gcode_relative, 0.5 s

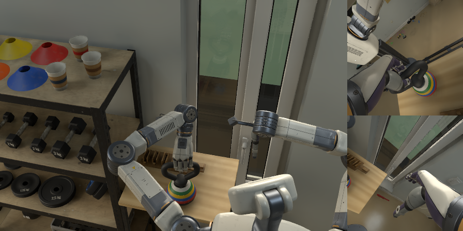R 449 52 390, 0 0 -100, 100 0 0, 96, tips 15 -12 123, 21 106 124, 4 106 125, -13 107 122, -28 104 102. L 437 336 209, 4 -1 -100, 100 8 4, 11, tips 16 -34 124, 20 -61 125, 4 -59 125, -13 -58 121, -28 -57 109. Base. Camera -564 80 1408, 72 20 -67, 24 -97 -3

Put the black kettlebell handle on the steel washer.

T2 G91 G1 X0.5 Y0.0 Z-3.2 A0.0 B0.0 C0.0 S22.1
T2 M100 (thumb) 3.9 47.5 21.4
T2 M100 (index) -0.9 -34.4 12.6
T2 M100 (middle) -0.5 -20.2 5.8
T2 M100 (ring) -1.4 -15.7 2.8
T2 M100 (little) -0.3 -8.8 0.2
